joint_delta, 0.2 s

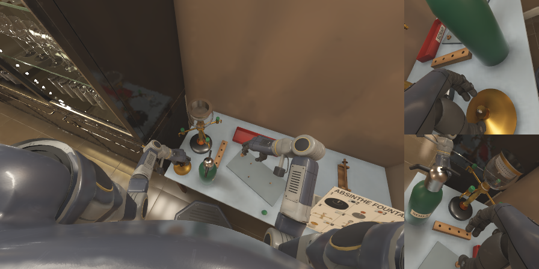R joints 52 4 -44 107 38 -94 -63, 386 -147 325, 0 1 -100, 45 89 1, 39, tips 14 20 124, 24 73 125, 7 73 126, -10 40 66, -22 39 59. L joints 55 8 -43 53 48 -64 -107, 367 199 70, 0 0 -100, -32 95 0, 43, tips 15 -18 125, 23 -76 126, 6 -76 125, -10 -41 66, -21 -39 60. Torso joints 832. Base. Head 12 60. Camera 98 14 937, 49 10 -86, 21 -98 0

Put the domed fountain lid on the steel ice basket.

R500499500500500499499499t500500500i500501499r500500500l500500500 L475520498444537536475491t500495499i500505500m500505500r500500500l499500500 B500500500 E501500
